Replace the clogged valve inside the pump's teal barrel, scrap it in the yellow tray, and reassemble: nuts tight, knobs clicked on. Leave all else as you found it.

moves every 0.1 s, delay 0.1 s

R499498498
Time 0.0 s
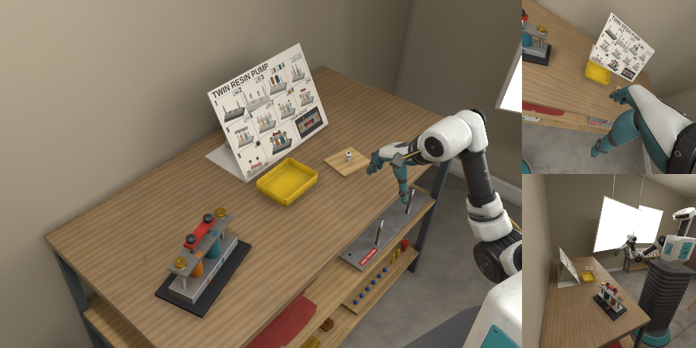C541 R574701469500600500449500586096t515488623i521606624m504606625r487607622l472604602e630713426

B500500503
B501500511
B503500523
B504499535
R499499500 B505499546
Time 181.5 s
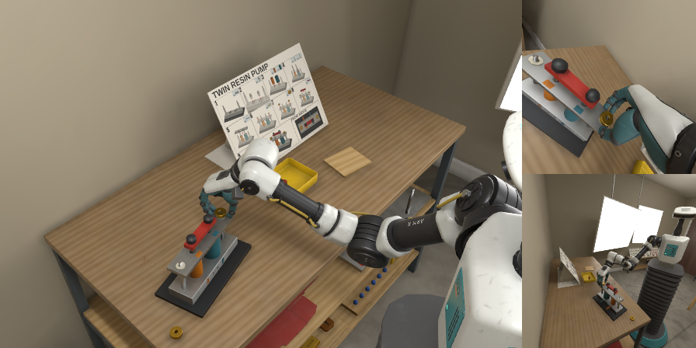C541 R474731475501600501401500513035t514522624i524572625m506571625r490540564l478540556e564714442

R501497499500465501500r500500502l500500502
R500497498499485501500
Rl500500502
Rl501500501
hold
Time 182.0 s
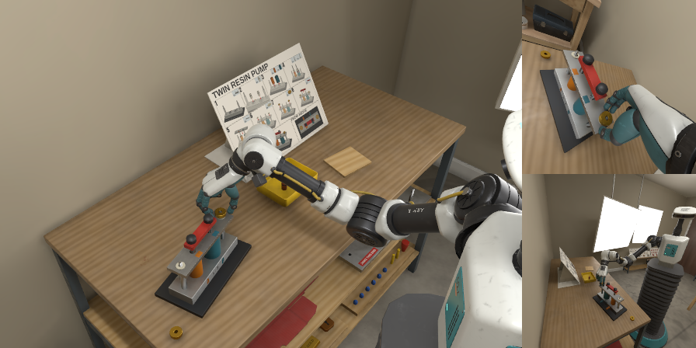C541 R474730475500600500402500481035t514522624i523572625m506572625r490540566l478540559e563709447

hold
hold
hold
Rt501505500i500495500m500496500
hold
Ri500495500m500496500
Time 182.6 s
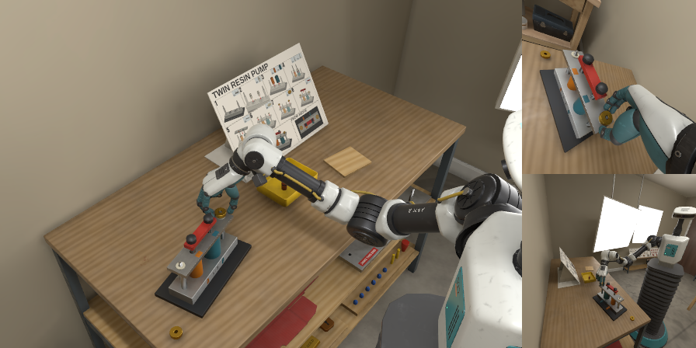C541 R474730475500600500402500481028t515525624i523568625m506569625r490540566l479540559e563709448

Rt500501500i500496500m500496500
Rt501510498i500495499m500496499
Rt504533487i498484494m500486494r500500497l500500498
Rt507549473i496474489m499478488
Rt507549471i496474488m499478488r500500497l500500497
R500497498501501500500t507548473i497472489m499477489r500500497
R500498499501504500500t506545475i501473489m499479490r500500497l501501498
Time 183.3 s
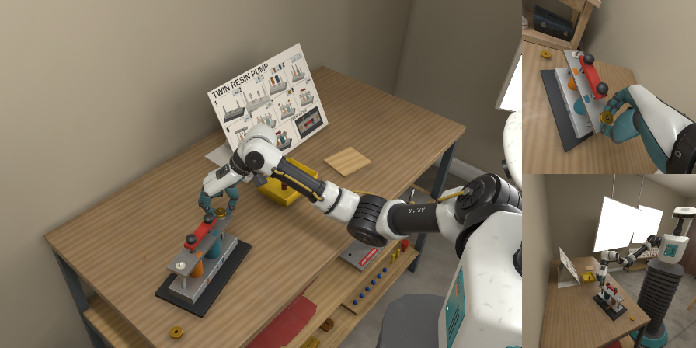C541 R474731475500600500402500481021t515529624i519566625m506565624r490540563l479540557e563709447

R501498498500510500500t504541479i499477491m497481491r500500497l501501498
R501498497500525500500t503536484i492486494m497484493r500500497l500501498
R500498498500541500500t504528489i492490496m499488495l500500498
R500498500501550500500t506520494i495493498m501491497r500501497l500500498
R500498502501549500500t511511497i497497499m501494498l500501498
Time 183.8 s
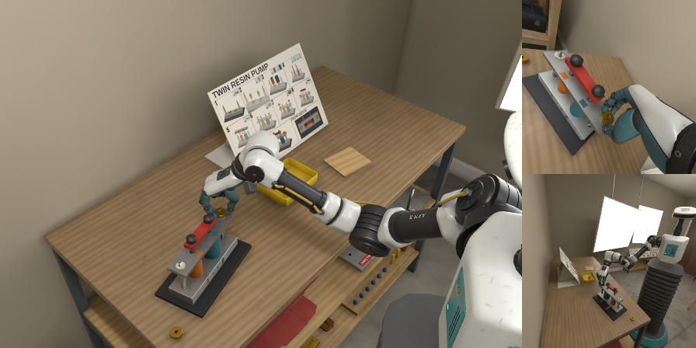C541 R474730474500600499403500523020t508530623i525562624m506567625r491540559l479541553e562716438

R500498502501533500500t513508499i498498500m500494499l500501498
Rt512507499i498496499r499501499
Rt513513497i498492498m500495498r499502499
R500498496500501500500t512518495i498489497m500495498
Rt511521494i498487496m500495498
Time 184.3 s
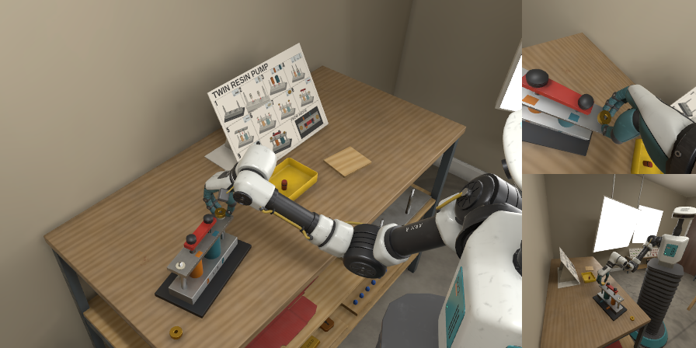C541 R474730476500600500418500558021t511529624i524566626m506563624r490542556l478542551e559717432

Rt512523492i498485495m499494497
Rt506511497i499493498m500497499
Rt500499500i499500500m501500500
Rt500497500i499502500m501503500
Rt501495500i500504500m500504500
Rt503495500i500505499m500506500r500499502l500499501
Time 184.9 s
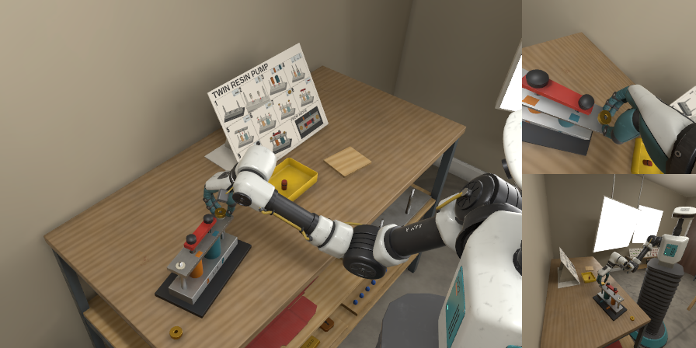C541 R474730476500600501419500558025t510526624i524568626m507565624r490543556l478542551e559717431

R500498498t504496501i500504500m500506501r500497503l501497503
Rt503498501i500501500m500505501r500498506l500498505
Rm500502501r500499504l500499503
R501493499t501500500r500500503l500500502
R501484498r500500502l500501503
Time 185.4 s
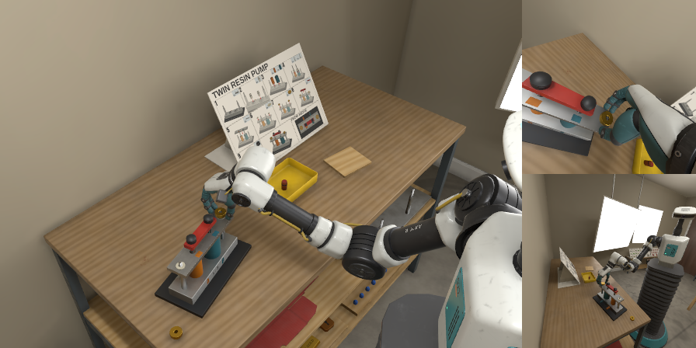C541 R474730475500600500419500558035t514522624i524571625m507572625r490540562l478539555e559717431

R497473490500496500500r500500502
R492466476500490500500r500500502
R487464461500483500500r500500502l501500501
R484469450500478500500r500500502
R481480444500475500500
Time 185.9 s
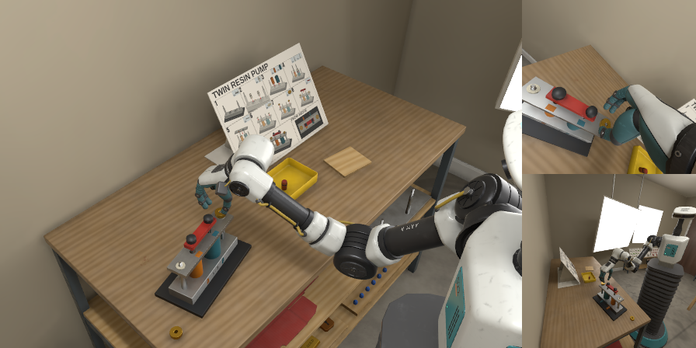C541 R470717465500600500410500544034t514522624i524571625m507572625r490540565l478540558e550714426

R480493442500474500500l500499501
R480507442500475499500
R481520444500476500500
R482531448500477500500
R484539453500479500500
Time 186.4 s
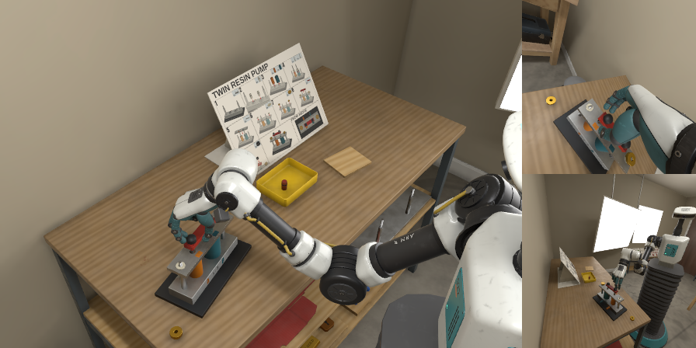C541 R460719436500600501400500501034t515522624i524571625m507572625r490540566l478539559e544714408

R485543457500481500500
R487547460499483500500
R488546464499485501500
R490545468500486501500
R492539474500489501500
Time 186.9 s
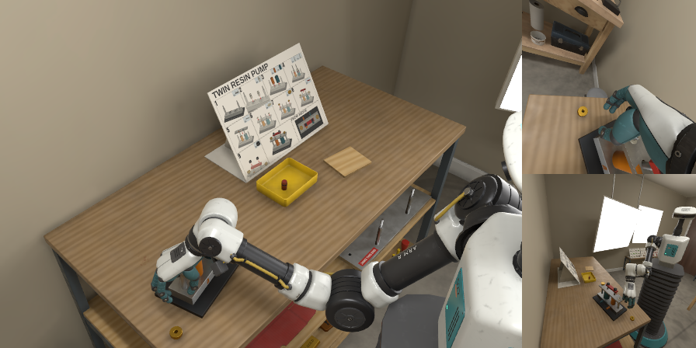C541 R453743415500600500405500470034t515522624i524571625m507572625r490540566l478539559e546716397

R494530480500492501500
R497519488500495500500
R499508494
hold
hold
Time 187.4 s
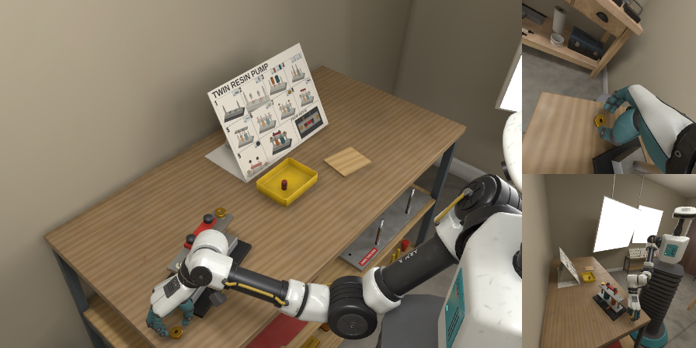C541 R451754409501600500408501460034t515522624i524571625m507572625r490540566l478539559e546716395

hold
R501506499
R501513499500500501500
R502516499
R501513500
R501508500
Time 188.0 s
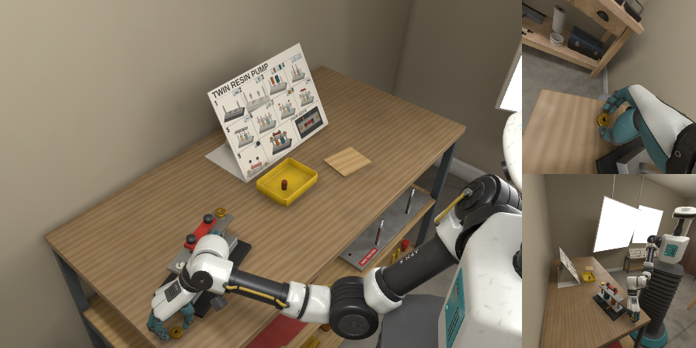C541 R451759408500600500408500460034t515522624i524571625m507572625r490540566l478539559e547717396

hold
hold
hold
Rt500505500i500495500m500495500
hold
Ri500494500m500495500
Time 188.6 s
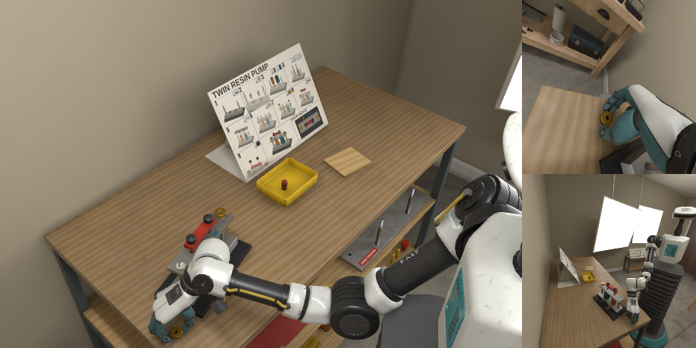C541 R451761409500600500408500460027t515525624i524568626m507568625r490540566l478539559e547717396

Rt500504500i500494500m500495500
Rt500501500i500499500m500499500
Rt501506499i499498499m500498499r500500499l501500499
Rt501510497i499497498m499497498r500500497l501500497
Rt501512497i499495498m499495498
R501492499r500500497l501500497
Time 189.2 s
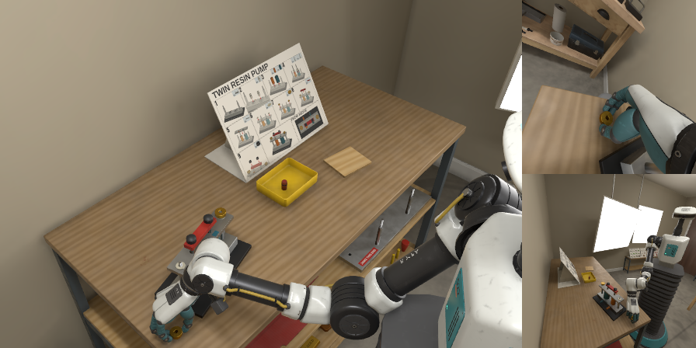C541 R451761409500600500408500460024t515527624i524566625m506566625r490540564l479539558e547717396

R501481501i499493499m500494498r500500497l501500497
R501465506
R502450513r500500497l500500498
R503441521
R503439527t501511497r500501497l500501498
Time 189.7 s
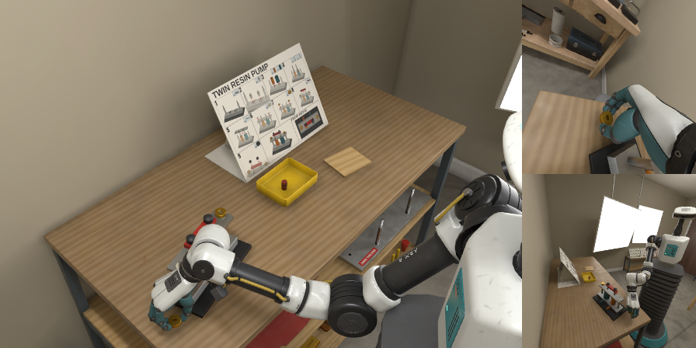C541 R451746413499600500408499460023t515527624i524565626m506566625r490539560l479539554e544715399

R504444533
R505454539
R505469540r499501499l500501499
R504487533
R503498521
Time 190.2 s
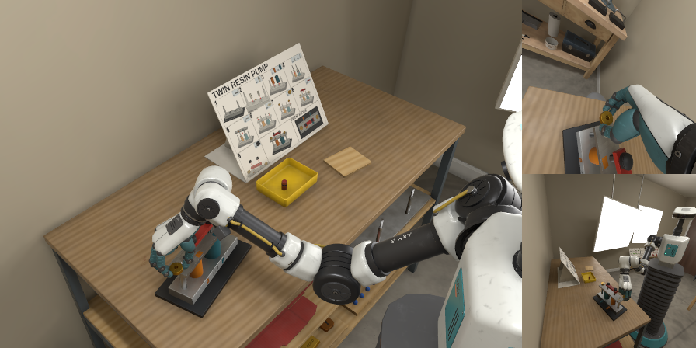C541 R453724431500600500408500460023t515527624i524565626m506566625r490541557l479541552e540709416

Rt500511497r500502499l500501499
hold
hold
hold
R501503500
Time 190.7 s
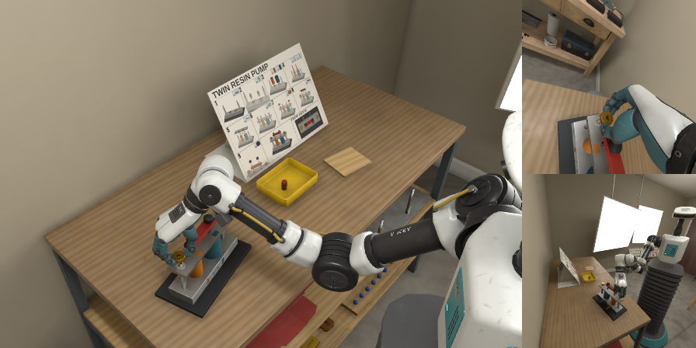C541 R453725435500600500408500460023t514527624i524565626m506566625r490543556l478542551e540708417

R501507500
R501510499
R501508498500501500500
R501504499500509500500
R501500499500519500500
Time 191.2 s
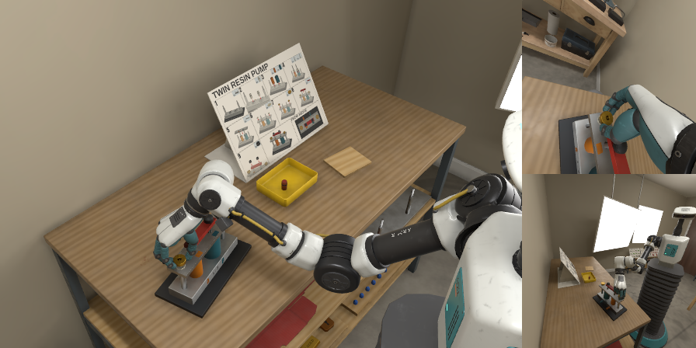C541 R453729435500600500408500461023t514527624i524565626m506566625r490543556l478542551e542710416

R501499499501533500500
R500499499501544500500
R500499499500546500500
R501499499500539500500
R501499499501524500500
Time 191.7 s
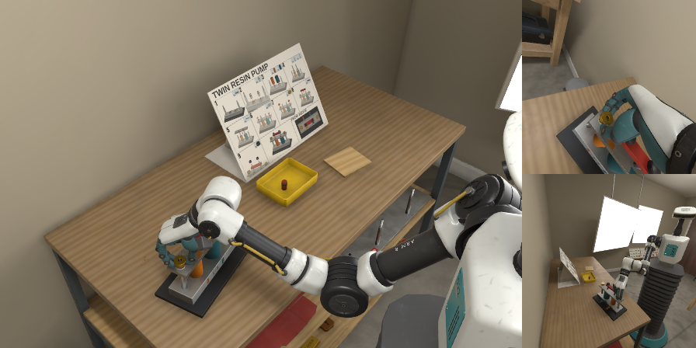C541 R453729435500600499403500524023t513527624i524565626m506566625r490543556l478542551e543714402

R501499499501510500500
hold
hold
Rt502509499i499496499m500496499
R500499499501499499500t501503500i500499500m500499500
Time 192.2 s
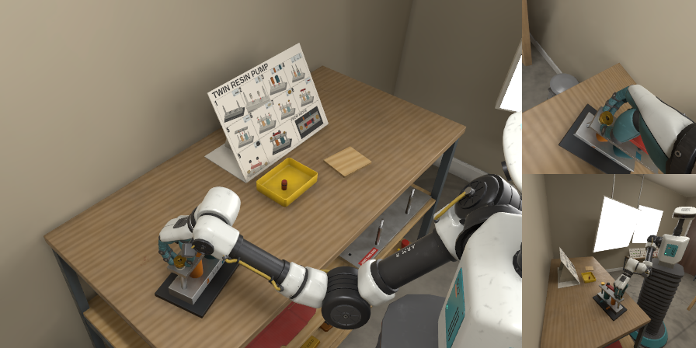C541 R453729435499600500407499538023t514527624i524565626m506566625r490543556l478542551e543714399

R498499499503495497500t500499500i500501500m500501500
R495500499506491495500t500497500i500503500m500503500
R493500499508488495500t499496500i500505500m500506500
R492500500508488496500t500486499i500516500m500515500r500500503l500498504
R492499501505493497500t501486499r500499504l500499503
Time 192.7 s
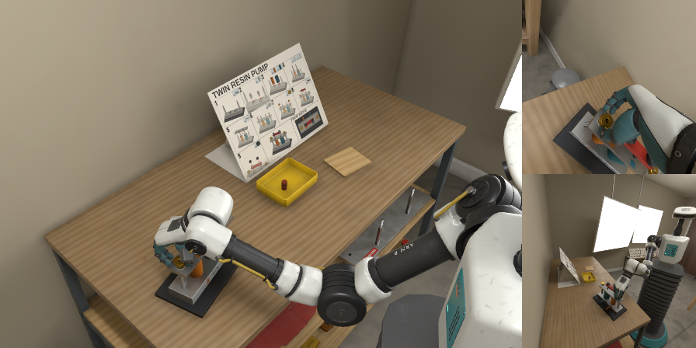C541 R451730436506599510403503524041t514517625i524572626m506573625r490543557l478541552e540711400

R491498502502497499500t501488499r500498507l501498506
R491498496t501496500r500499504l501500503
R491498490t500502501r500501503l500500503
R488498491t501506501r500500502l500500502
R483498496t502508501r500500502
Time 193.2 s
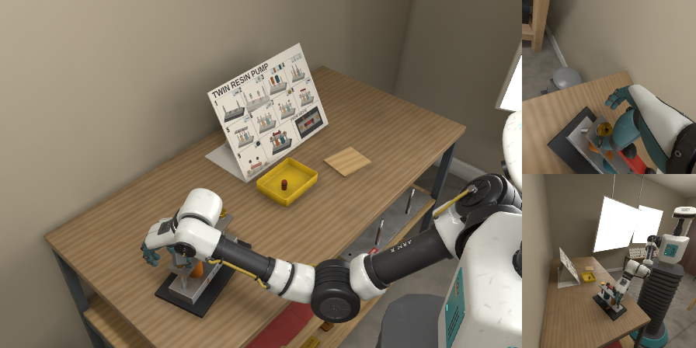C541 R446730434507599512402504521064t515503624i524582626m506582625r490542564l478540558e536707399

R479498502t501511500
R478498506t498514500r500499501l500500501
R488498518t495514500r500499501
R501498525
R515497516t499499500l501499501
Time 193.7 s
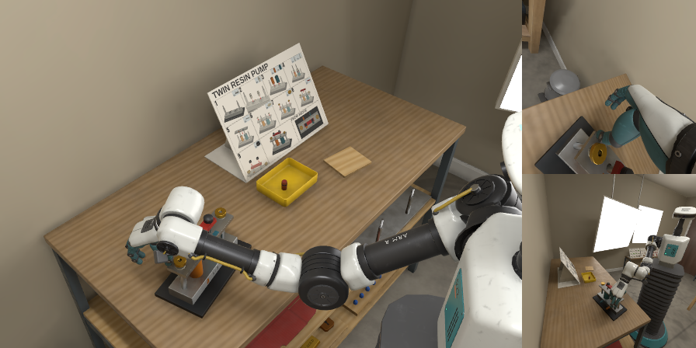C541 R439730440507599512402504521051t515516624i524582626m506582625r490540566l478540559e531701404

R522497500t500496500
R523498491
R520500487t502493500
R511501482t505490501
R501500477t509490501
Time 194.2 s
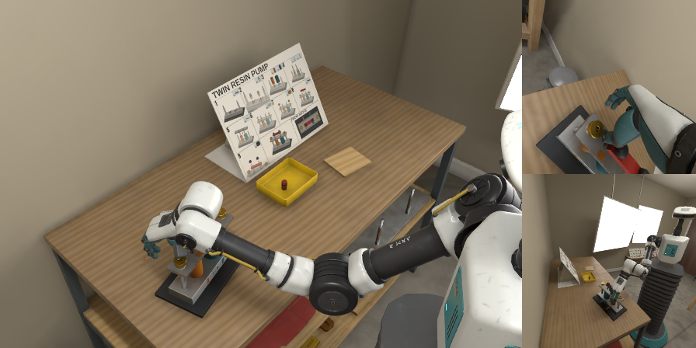C541 R448730440506599513402503521051t508516624i524582626m506582625r490540566l479539560e537708403

R489499482t511495501
R481499490t511501501
R476498499t507506500
R476498505t502510500
R488498517t498509500
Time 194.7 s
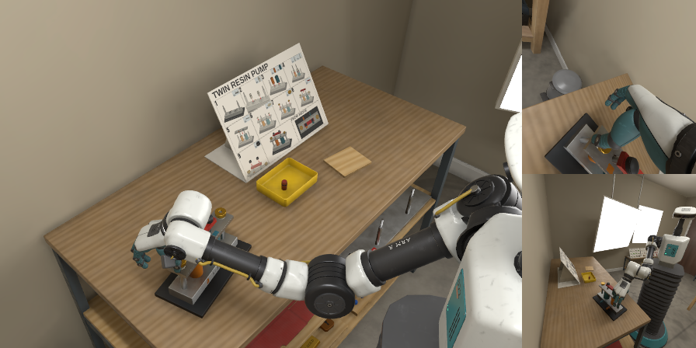C541 R439730435507599512402504521059t521508624i524582626m506582625r490540566l479539560e532702401

R502498523t496505500
R515497515t495502500
R522498500t496500500
R523499491
R520500487t500491501
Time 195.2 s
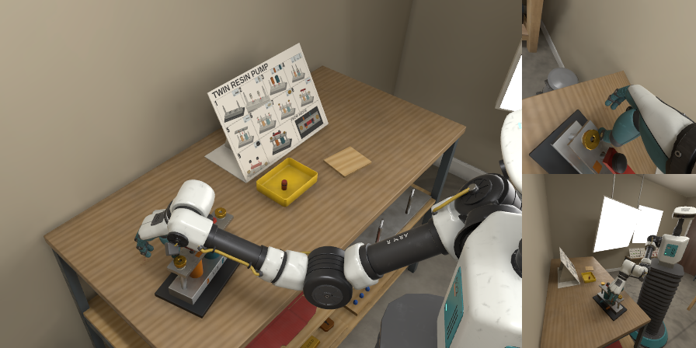C541 R444730441506599513402503521046t512521624i524582626m506582625r490540566l479539560e534705405

R512500481t504488501
R501500477t508488501
R489500481t511494500
R481499491t511501500
R476499498t508507501
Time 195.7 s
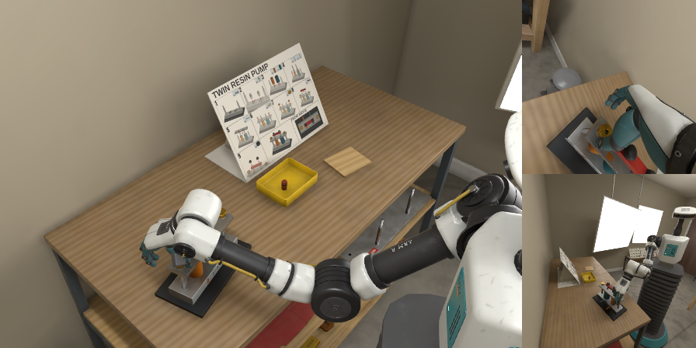C541 R445730434507599512402504521066t518501624i524582626m506582625r490540566l479539560e535706399

R476498505t502510500
R488498517t498510500
R502498523t496505500
R515497515t495502500
R522498500t496500500
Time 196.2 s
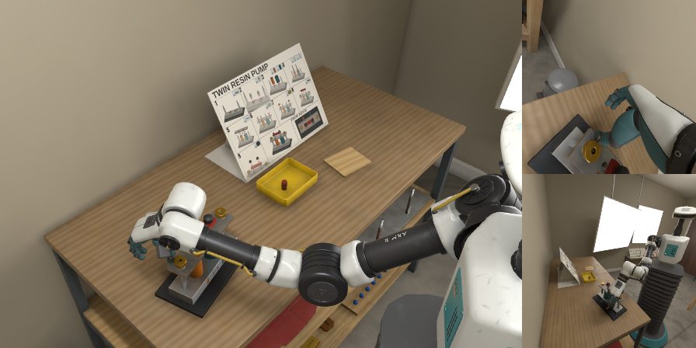C541 R439731441507599512402504521055t518512624i524582626m506582625r490540566l479539560e532702404

R523498491t498498500
R520500487t500492501
R511501481t504489501
R501501477t507490501
R489499482t509495500
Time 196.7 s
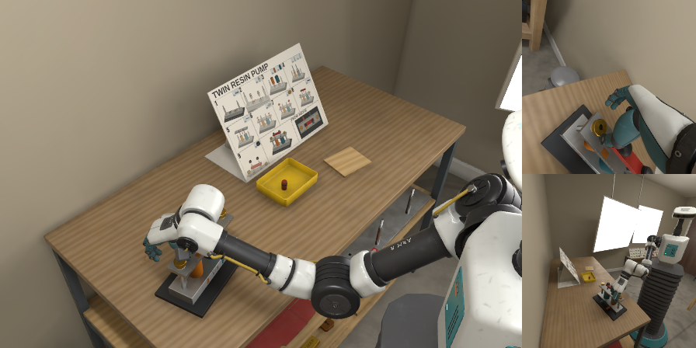C541 R448730437506599513402503521058t509509624i524582626m506582625r490540566l479539560e538709402

R481499491t509502501
R476498500t505507500
R477498505t501511500
R488497517t497511500
R502498523t496506500
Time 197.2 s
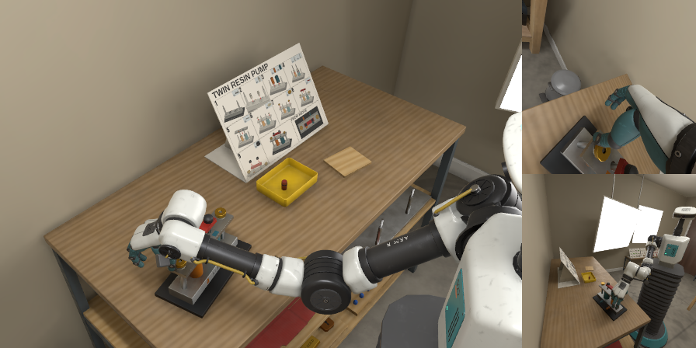C541 R438731437507599512402504521056t519511624i524582626m506582625r490540566l479539560e531702402

R514497515t496501500
R521498500
R522498491
R521500487t501492501
R514500482t505488501
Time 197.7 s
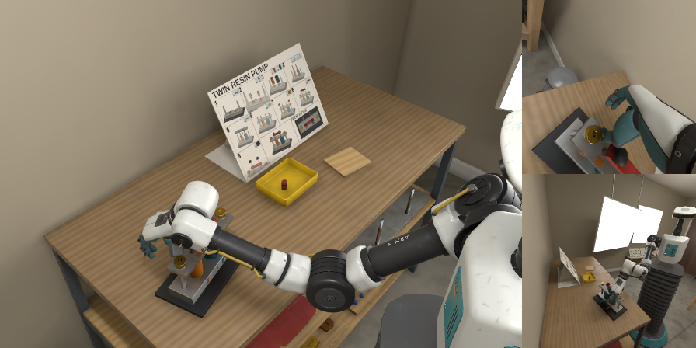C541 R447730440506599513402503521048t509519623i524582626m506582625r490540566l479539560e537708403

R508500478t508488501
R510499484t510494501
R516499494t507499500
R514499500t501503500
Rt498504500
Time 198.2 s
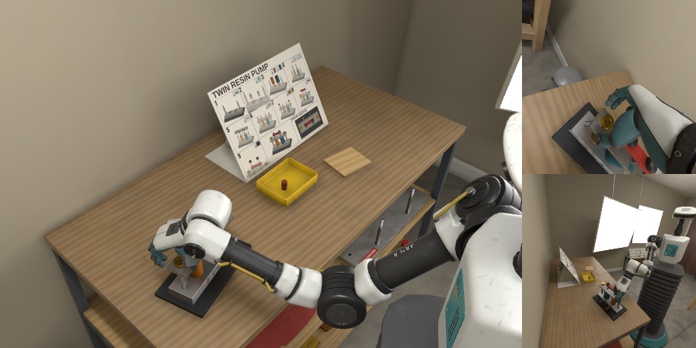C541 R453731435506599512402503521059t518508624i524582626m506582625r490540566l479539560e541712399

Rt497504500
hold
hold
hold
R492498502
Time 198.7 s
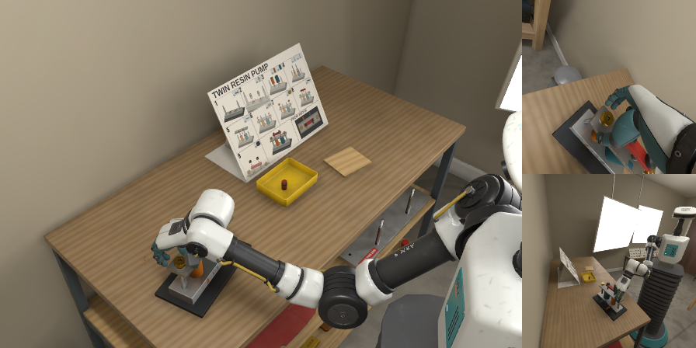C541 R453731435506599512402504521056t515511624i524582626m506582625r490540566l479539560e541712399

R484498505
R483498499
R487499491
R486498490t501505500
R483497496t502509500
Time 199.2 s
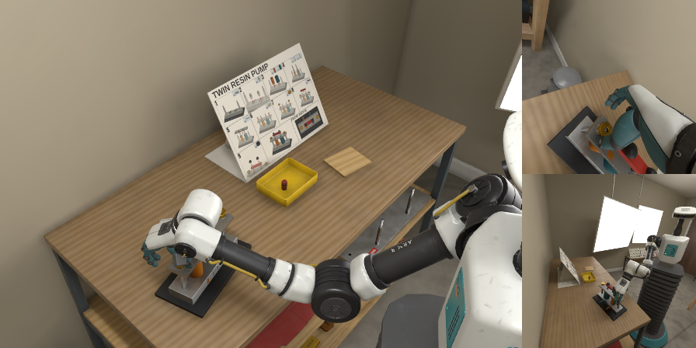C541 R446731434507599512402504521064t514502624i524582626m506582625r490540566l479539560e536708399

R478497501t502513500
R477498507t499516500
R487498518t495514500
R502498524t497504500
R516497515t499497500
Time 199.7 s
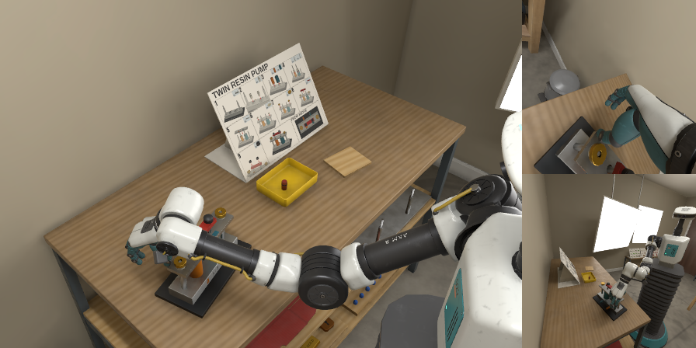C541 R439731440507599512402504521050t515517624i524582626m506582625r490540566l479539560e532701404

R523498500t500495500
R522498491
R519499487t502492501
R511500481t505489501
R501500477t509488501
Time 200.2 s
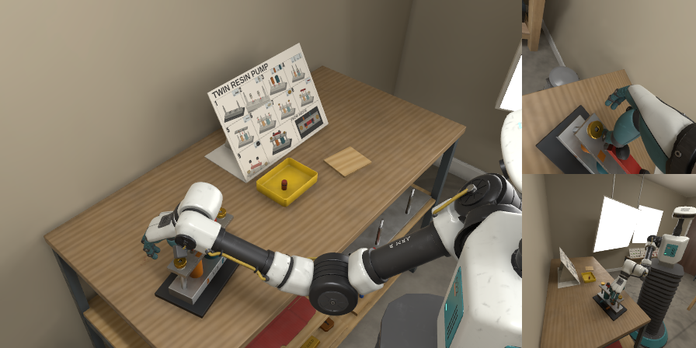C541 R448730439506599513402503521054t507513624i524582626m506582625r490540566l479539560e538709402

R490500481t511494501
R481499491500501500500t512501501
R476498499t507507501
R477498506t502510500
R488498516t498509500
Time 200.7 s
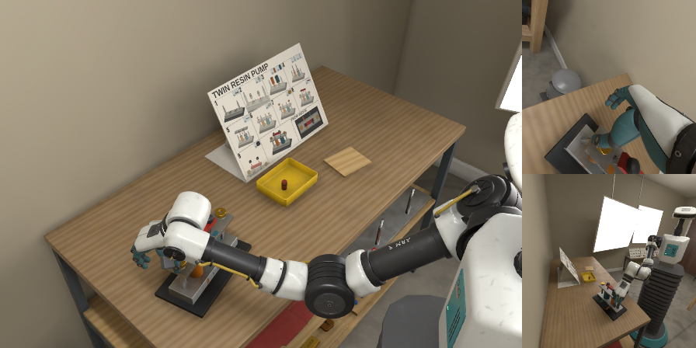C541 R440731434507599512402504521061t521506625i524582626m506582625r490540566l479539560e534704400

R503498523t496504500
R515497515t495501500
R522498500
R522499490t497498500
R520500487t500491500
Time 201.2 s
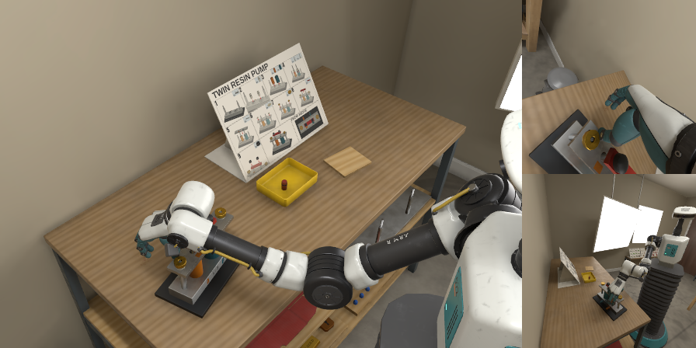C541 R444730441506599513402503522046t511521624i524582626m506582625r490540566l479539560e536707404

R512500481t504488501
R502500478t506489501
R490500482t509493500
R481499491t509500500
R476498499t506506500
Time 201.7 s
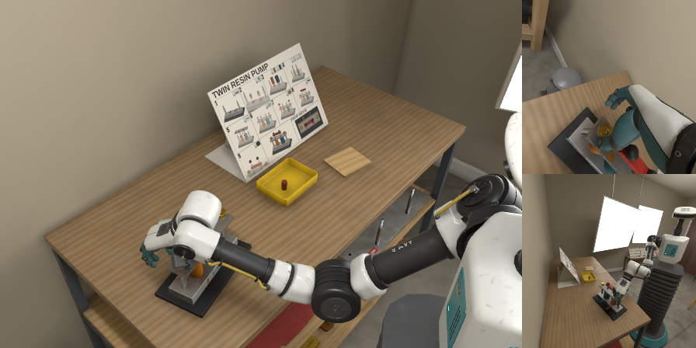C541 R445731434507599512402504521066t518501624i524582626m506582625r490540566l479539560e535706399

R477498505t501510500
R487498517t498510500
R501498524t497506500
R515497515t496502500
R522498500
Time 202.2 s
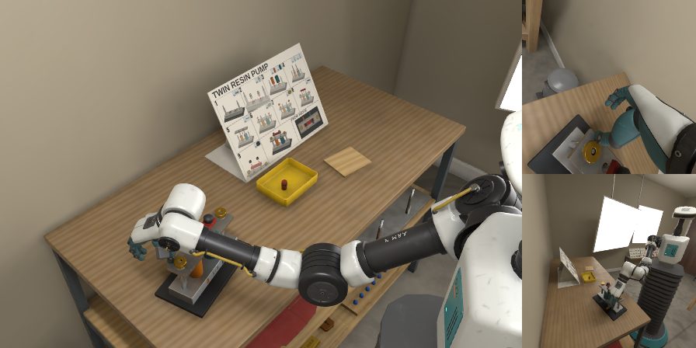C541 R440731442507599512402504522053t517514624i524582626m506582625r490540566l479539560e533703405

R523498490
R521500486t501492501
R513501480t504489502
R502501476t506489501
R489500481t508495501
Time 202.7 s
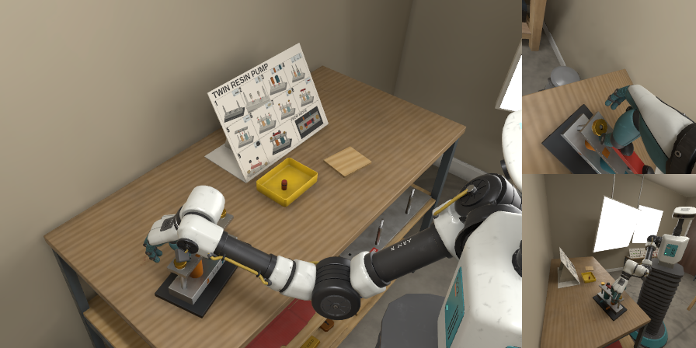C541 R448731436506599512402504521060t512507625i524582626m506582625r490540566l479539560e538709400

R479498491t507501500
R475498501t504504500
R478498508t500507500
R490498518t498506500
R503498523t497504500
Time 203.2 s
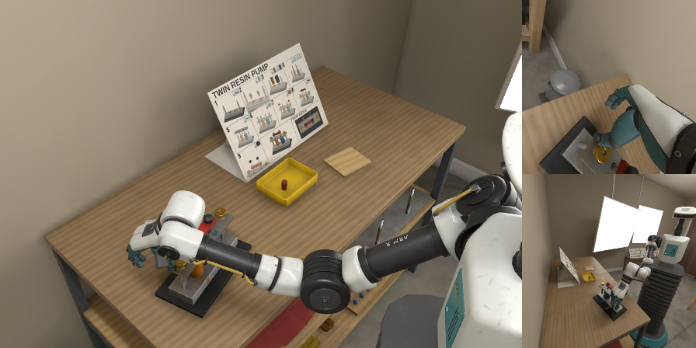C541 R438731437507599512402504522057t518510625i524582626m506582625r490540566l479539560e531701402

R515498516t497502500
R522498503
R524498492
R524500487t500494500
R516500480t503491500
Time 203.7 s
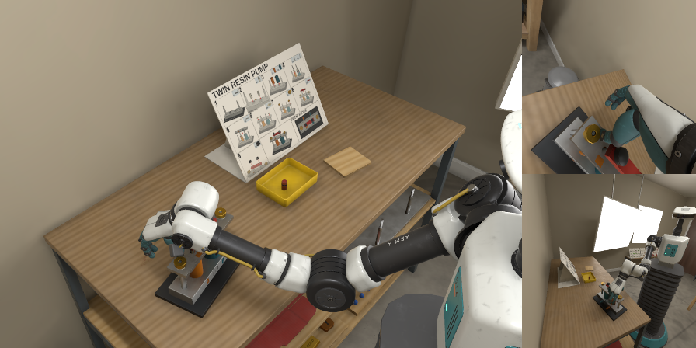C541 R447731440506599513402503522050t510517624i524582626m506582625r490540566l479539560e537709403

R508500476t506492500
R508498483t506496500
R514499495t504500500
R512499502t500502500
Rt499503500
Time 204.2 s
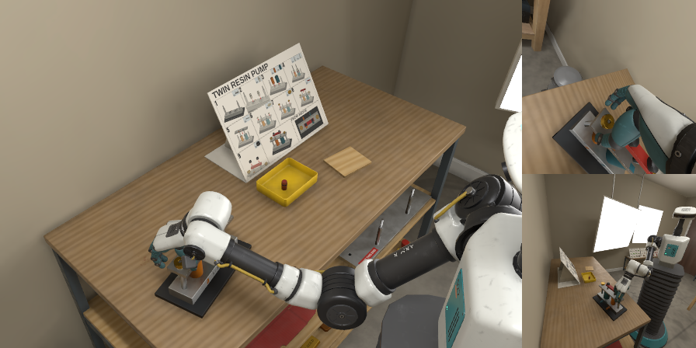C541 R453731435506599512402503522058t517509624i524582626m506582625r490540566l479539560e541712398

R502498499
R501498498
hold
hold
R493498502
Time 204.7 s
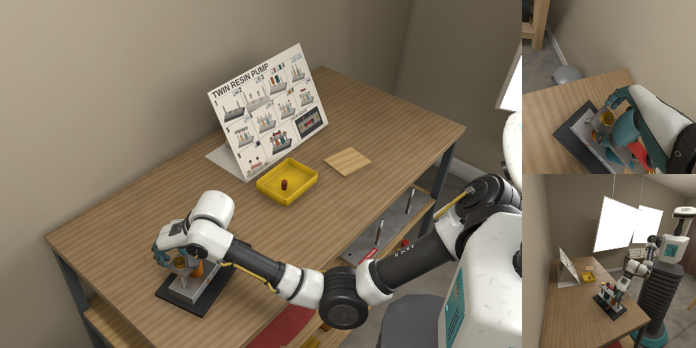C541 R453731435506599512402504522056t516511624i524582626m506582625r490540566l479539560e541712398

R486498504
R485497498
R487498488
R484498488t500503500
R479497494t502506501
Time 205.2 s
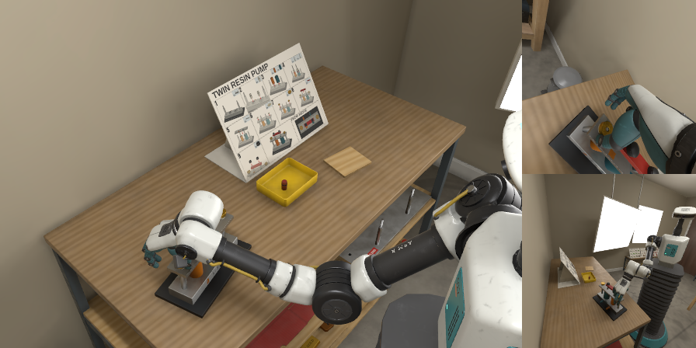C541 R446731433507599512402504522061t515506624i524582626m506582625r490540566l479539560e537708398

R478498503t500508501
R479498509t498510500
R490498519t497507500
R502497525t499502500
R515498517t500498500
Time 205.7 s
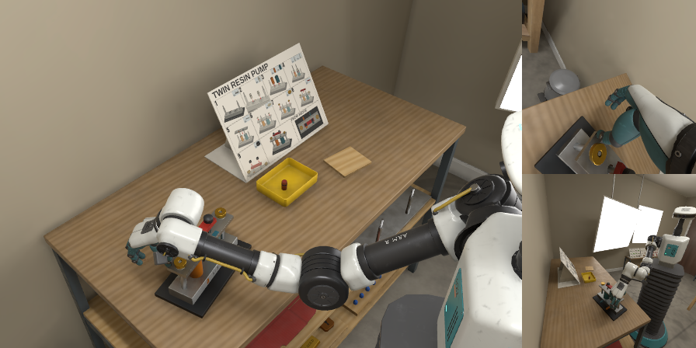C541 R439731440507599512402504522052t515515625i524582626m506582625r490540566l479539560e532702404

R522498503t500497500
R524498492
R523499487t501494500
R513500479t504491500
R501500474t507492500
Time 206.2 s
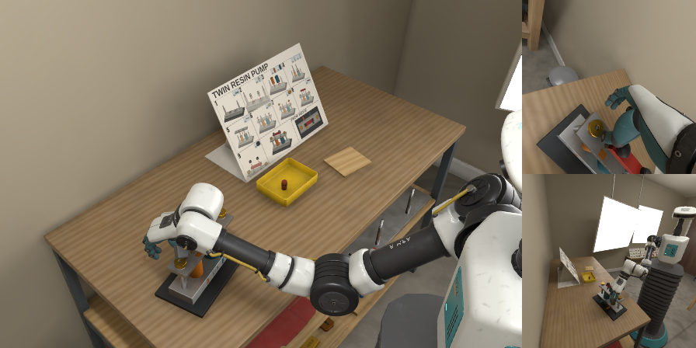C541 R449731438506599513402503521055t510511624i524582626m506582625r490540566l479539560e538709401

R486498480t508497500
R478498491t506502500
R475498502t503504500
R479499508t500506500
R490498518t498505501
